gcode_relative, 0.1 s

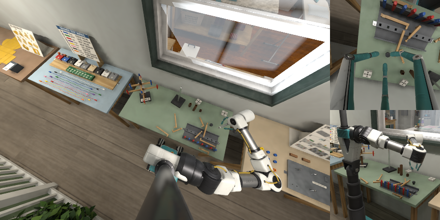R 461 -364 197, 0 6 -100, 26 96 5, 39, tips 0 -27 199, 21 13 198, -21 13 198. Base. Camera 35 11 1179, 35 16 -92, 39 -92 -1

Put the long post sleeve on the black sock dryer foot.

G91 G1 X13.3 Y22.2 Z-2.8 A1.8 B1.3 C-8.6 S48.1
